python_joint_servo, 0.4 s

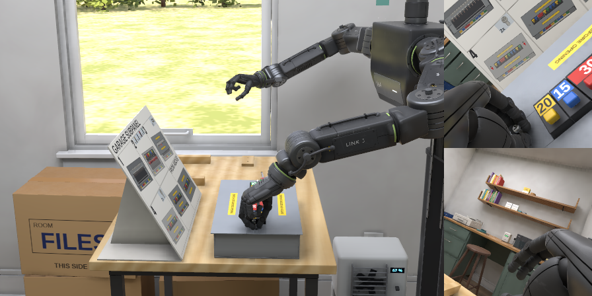R joints 99 95 -126 93 36 28 64, 503 -470 190, 61 43 -67, 74 0 67, 24, tips 12 21 104, 20 57 105, 5 57 105, -8 34 55, -18 33 50. L joints 62 62 -73 67 88 -41 -11, 604 441 76, 0 0 -100, -98 21 0, 1, tips 13 -34 104, 19 -47 105, 5 -48 105, -8 -34 53, -18 -33 48. Torso joints 750. Base. Camera 861 1698 619, -14 -95 -27, -99 15 -1
right.servo_j([1.732, 1.666, -2.198, 1.618, 0.629, 0.492, 1.112])
right.gripper.move(0.024)
right.move_thumb(0.012, 0.021, 0.104)
right.move_index(0.020, 0.057, 0.105)
right.move_middle(0.005, 0.057, 0.105)
right.move_ring(-0.008, 0.034, 0.055)
right.move_little(-0.018, 0.033, 0.050)
left.servo_j([1.087, 1.077, -1.276, 1.172, 1.531, -0.717, -0.193])
left.gripper.move(0.001)
left.move_thumb(0.013, -0.034, 0.104)
left.move_index(0.019, -0.047, 0.105)
left.move_middle(0.005, -0.048, 0.105)
left.move_ring(-0.008, -0.034, 0.053)
left.move_little(-0.018, -0.033, 0.048)
torso.move(0.750)
base.move(0.000, 0.000, 0.000)

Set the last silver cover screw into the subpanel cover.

right.servo_j([1.732, 1.667, -2.197, 1.619, 0.628, 0.492, 1.113])
right.move_thumb(0.013, 0.021, 0.104)
right.move_middle(0.005, 0.058, 0.105)
right.move_ring(-0.008, 0.034, 0.054)
left.servo_j([1.107, 1.093, -1.271, 1.201, 1.519, -0.744, -0.172])
left.gripper.move(0.017)
left.move_thumb(0.013, -0.024, 0.104)
left.move_index(0.019, -0.053, 0.106)
left.move_middle(0.005, -0.052, 0.105)
left.move_ring(-0.008, -0.034, 0.055)
left.move_little(-0.017, -0.033, 0.050)
